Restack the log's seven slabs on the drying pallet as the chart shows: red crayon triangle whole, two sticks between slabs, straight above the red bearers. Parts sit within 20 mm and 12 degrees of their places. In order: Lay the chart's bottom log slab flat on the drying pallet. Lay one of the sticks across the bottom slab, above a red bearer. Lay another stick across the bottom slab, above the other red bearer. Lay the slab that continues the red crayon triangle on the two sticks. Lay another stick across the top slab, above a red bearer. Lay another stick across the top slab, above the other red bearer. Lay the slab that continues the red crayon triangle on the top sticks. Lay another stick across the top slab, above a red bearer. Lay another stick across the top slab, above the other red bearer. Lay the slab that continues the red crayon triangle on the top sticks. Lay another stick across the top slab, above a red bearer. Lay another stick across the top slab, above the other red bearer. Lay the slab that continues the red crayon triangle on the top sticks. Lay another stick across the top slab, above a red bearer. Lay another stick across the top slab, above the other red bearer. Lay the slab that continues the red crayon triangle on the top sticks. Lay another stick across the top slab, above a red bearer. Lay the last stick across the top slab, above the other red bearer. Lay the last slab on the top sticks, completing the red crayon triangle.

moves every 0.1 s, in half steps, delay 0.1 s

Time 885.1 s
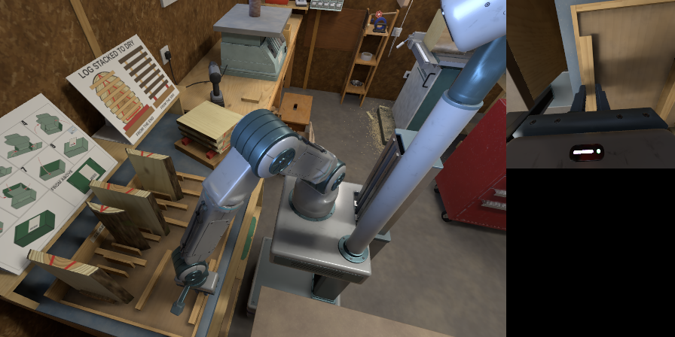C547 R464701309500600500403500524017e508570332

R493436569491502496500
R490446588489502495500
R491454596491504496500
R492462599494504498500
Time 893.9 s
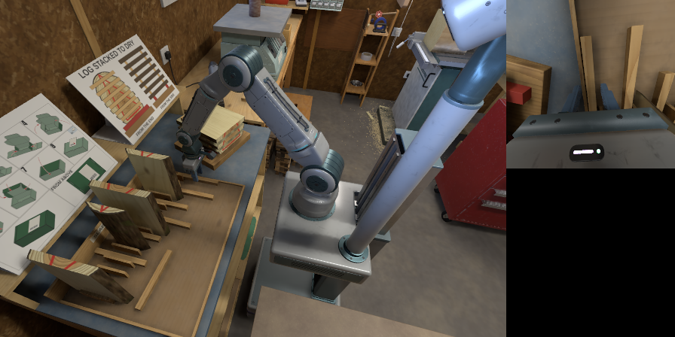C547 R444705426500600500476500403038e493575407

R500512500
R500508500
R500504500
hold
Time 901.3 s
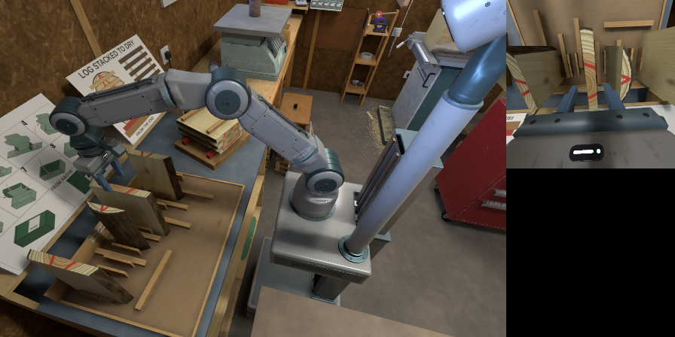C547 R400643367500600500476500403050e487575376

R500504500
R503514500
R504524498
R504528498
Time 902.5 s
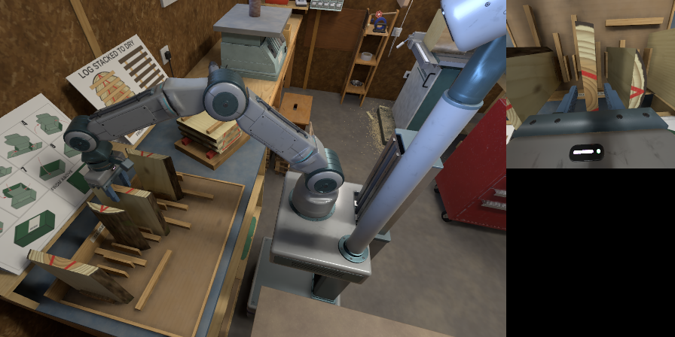C547 R401656367500600500476500403050e485576377

R500522500499500502460
R500516500499500502460
R500506500500500500460
R502500501500500500479
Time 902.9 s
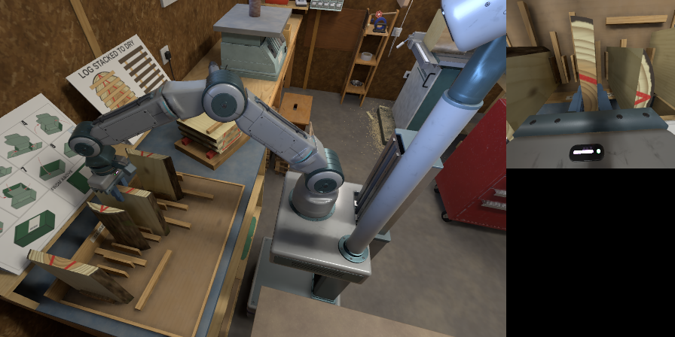C547 R401660366500600500476500403021e485577377

hold
hold
hold
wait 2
R500478500
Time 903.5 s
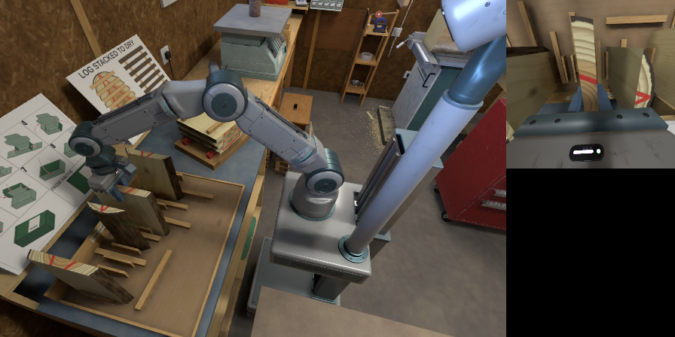C547 R401660367500600500476500403022e485577377

R502452501
R504430501497502500500
R513422502493506503500
R530428509488514506500
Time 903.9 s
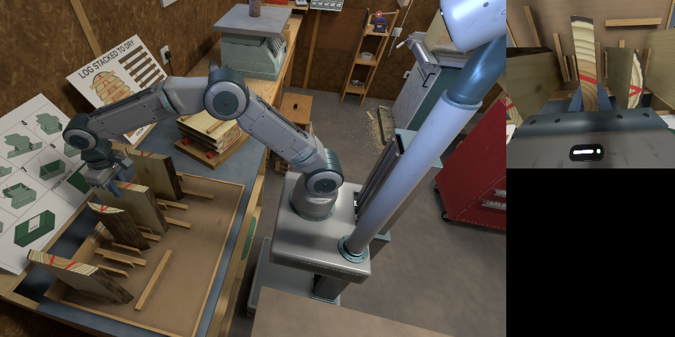C547 R402650367500600498475499403022e488573377

R550436516480522508500
R563446525477526508500
R563452529476528510500
R560456530476526513500
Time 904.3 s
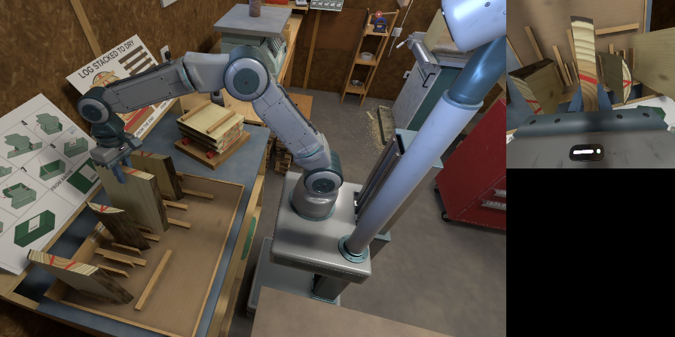C547 R412638370492598484460482410022e505560384

R557456533476526513500
R551454538476524513500
R547454540475522514500
R543456543475522519500
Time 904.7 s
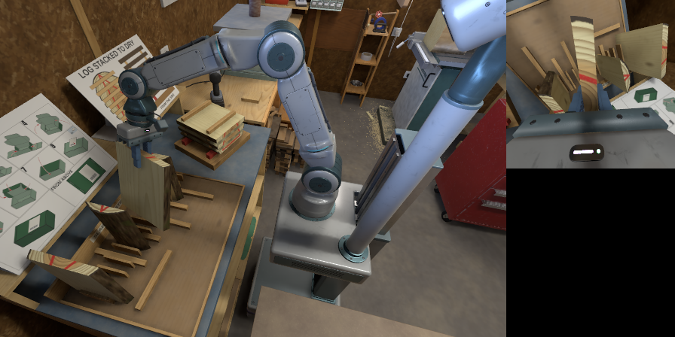C547 R423630377478593469448462424022e523551387

R541456546475520519500
R537456548475518522500
R532460549475518522500
R532464549476518524500
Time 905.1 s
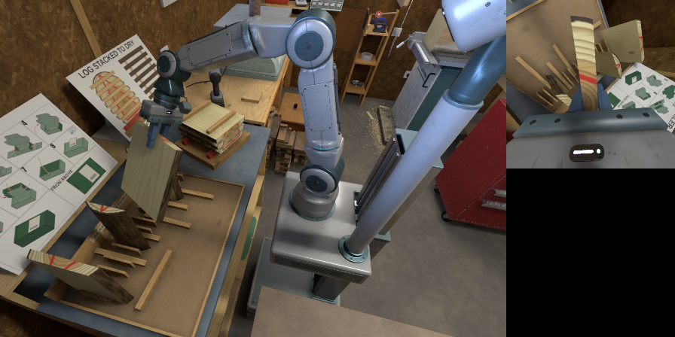C547 R431621387459581457446441441022e536547386

R529468549476516524500
R525474552477518526500
R524480553477518526500
R525490559479520527500
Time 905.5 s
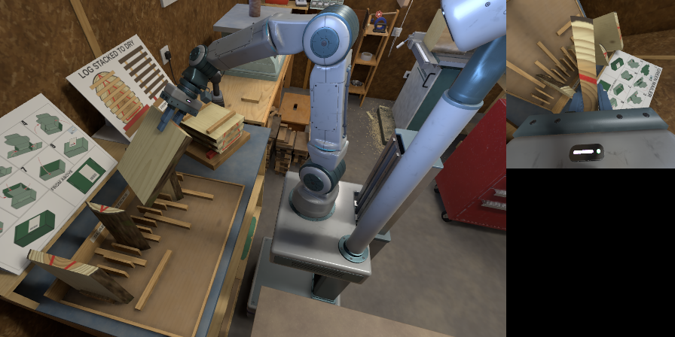C547 R437616398440564451451423459022e544546385

R527500566480522525500
R529510574483524525500
R531516578486526524500
R533524582486528524500
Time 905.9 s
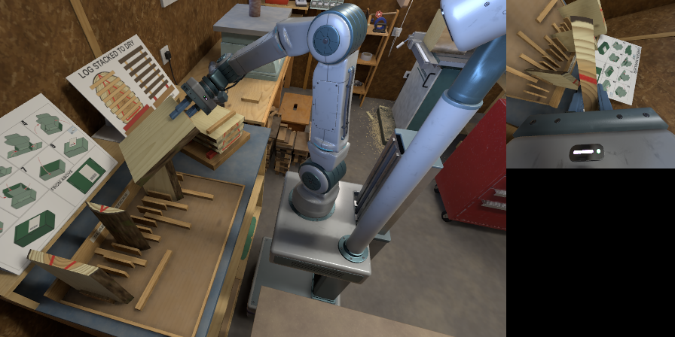C547 R443617412423545456461411477022e545546388

R535528583487530522500
R535534586490532522500
R534536585492532521500
R535538583493532520500
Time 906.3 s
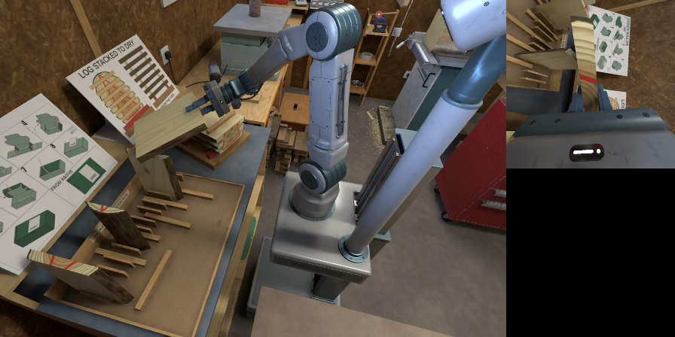C547 R450625430408530473472404491022e542548396

R533540582495532521500
R533542582496532519500
R533544579497534518500e481526569
R532544576500534517500
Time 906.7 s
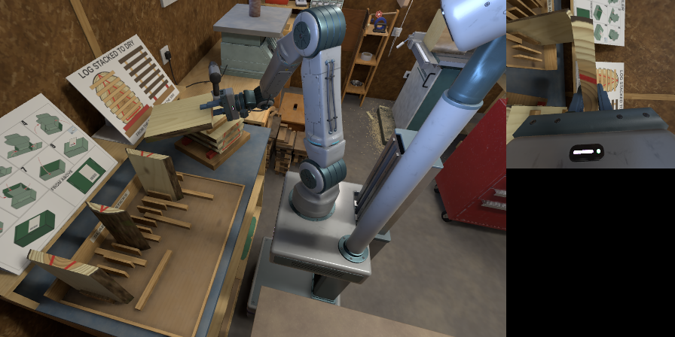C547 R457634448402518496482402499022e538552408

R532544573501534516500
R529546569501534513500
R527544566502536514500
R528544561502536514500
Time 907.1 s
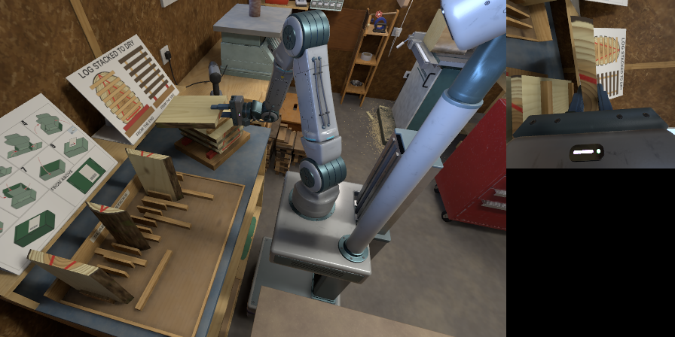C547 R464645464403509523491400502022e533559421

R527544556504534512500
R523542543503532510500
R520538531503530510500
R515530518501524508500
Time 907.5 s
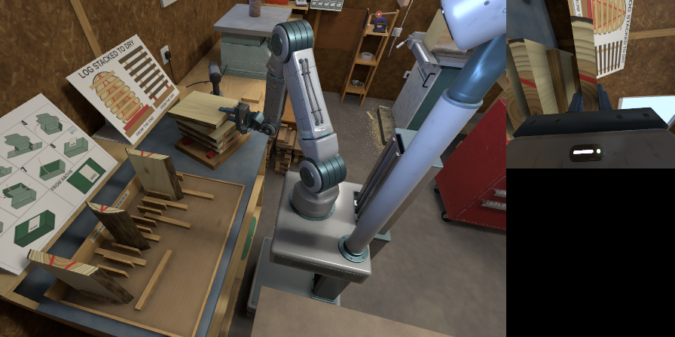C547 R470655476413504549497400502022e526568431

R510522510503516507500
R505508503
hold
hold
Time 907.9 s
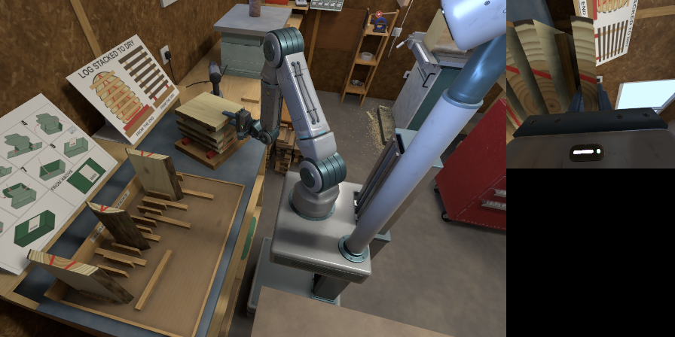C547 R472660478418503557498400502022e524571434

hold
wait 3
R498492499
hold
R501494498
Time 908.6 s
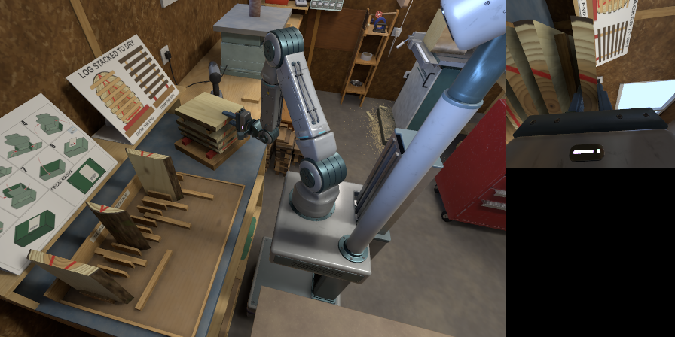C547 R472659478418503557498400502022e524570433

hold
hold
R502500497504502505500
R505506493
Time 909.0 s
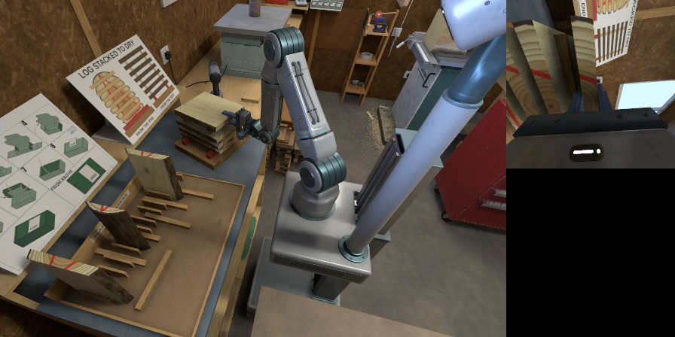C547 R472659478418502557498400502022e524571434

R503510495504500505500
R502510501
R498508503504500505500
R496508502
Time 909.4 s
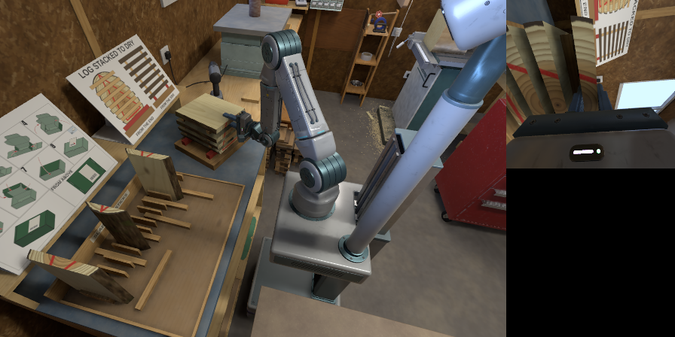C547 R472662477418501558499400501022e522574436

R496506499
R498506499502500501510
R500504500500500500506
hold
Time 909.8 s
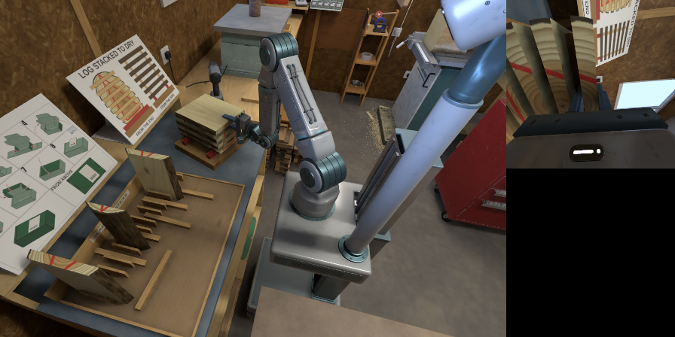C547 R472664477418500558499400500032e521576438

hold
R506500499
R529500501
R555500505
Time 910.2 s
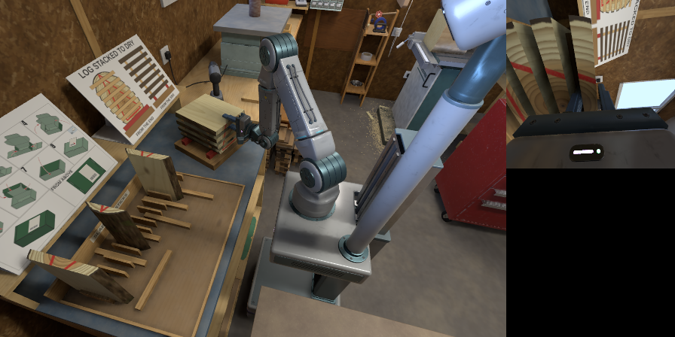C547 R473664477418500558500400500028e522576438

R575500508e542500520
R579498509500498500512
R564498510501486496500
R541496507500474490500
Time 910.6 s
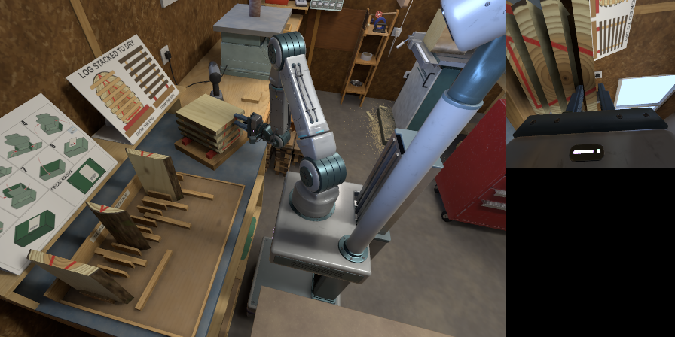C547 R488664479418501557499400500040e531576442

R519496497499468484500
R504492481499468480500
R491492467500468476500
R484492460501470474500
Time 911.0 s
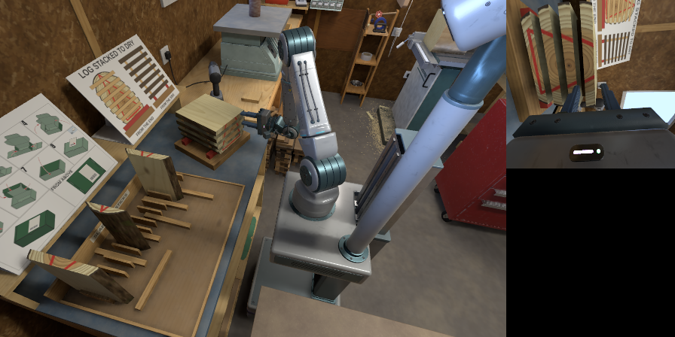C547 R492663477408512537487401499040e535569436

R478492455500470473500
R474494450500472473500
R470496445500472473500
R467498443500472473500
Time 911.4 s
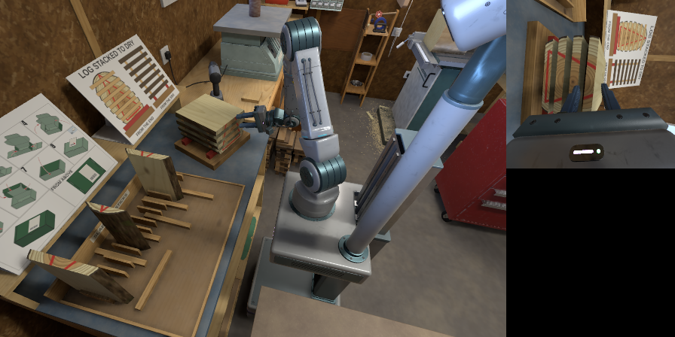C547 R487662467406531517468405494040e534561424

R467498443502472472500
R466500440503472471500
R466500437503474471500
R465502434503474471500
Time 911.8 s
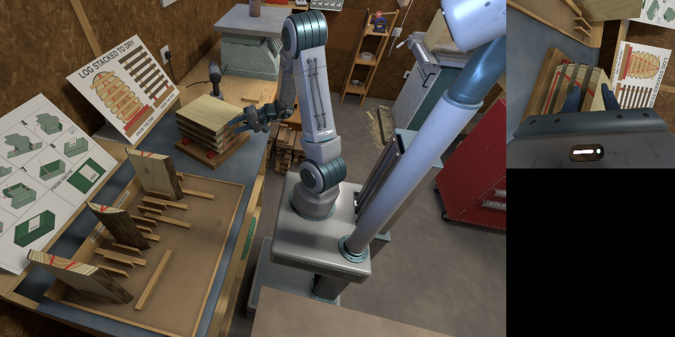C547 R480661454413550499451414485040e534554412

R467504433505474472500
R465504431505474472500
R464506429506474470500
R464508426508474471500
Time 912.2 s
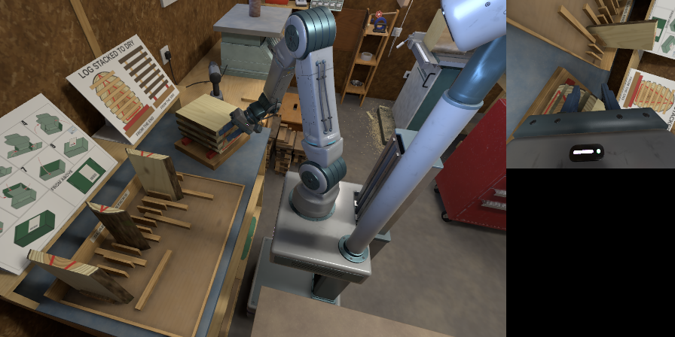C547 R472662440427567486438427471040e535550401

R465512422510474472500
R464514419512474472500
R464516416512474472500
R463520413513474475500
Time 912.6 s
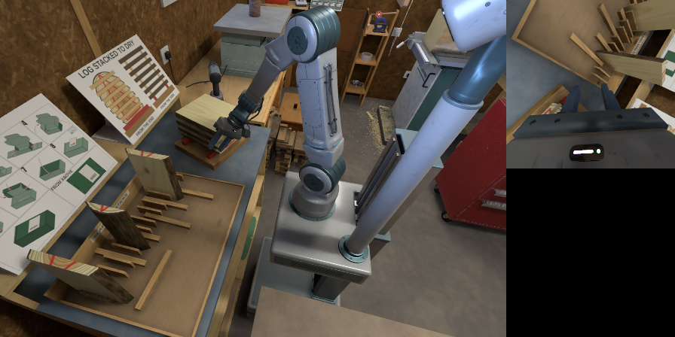C547 R464665423446582479432443454040e533549393

R463524410514474476500
R462528408514472476500
R462532405516472477500
R462536405517474480500
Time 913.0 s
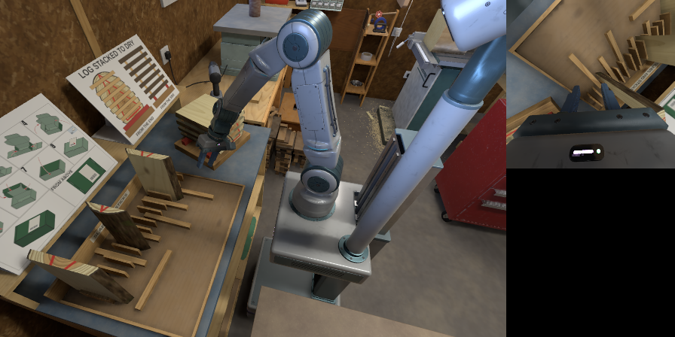C547 R456670404466592480434462435040e525551387

R462538405516474484500
R461542409516472484500
R456548413516472484500
R451552420516470487500
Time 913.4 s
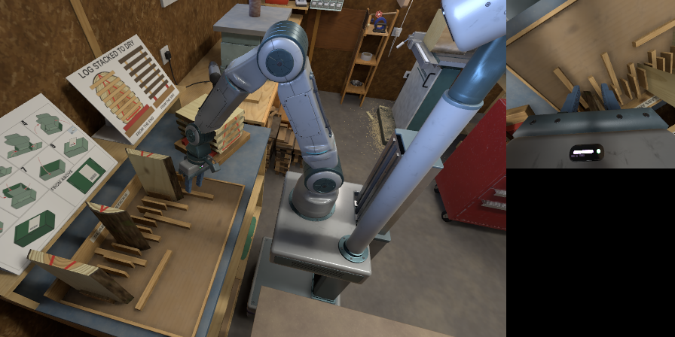C547 R447679384482597486445478419040e511556377

R443554435516470487500
R433554453515470486500
R430554478512472486500
R435548498510476490500
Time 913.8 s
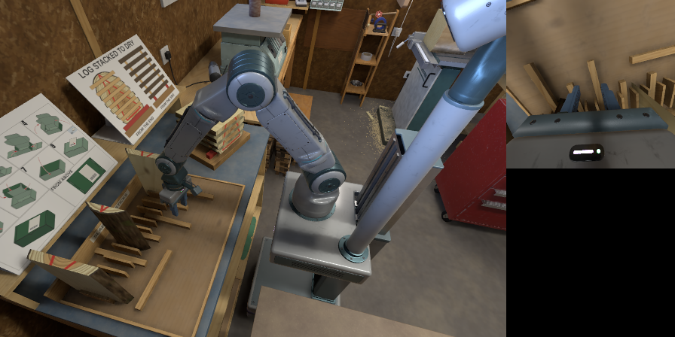C547 R434691371495600495463493407040e494569366

R450534509507482493500
R466520510505488496500
R483510507
hold
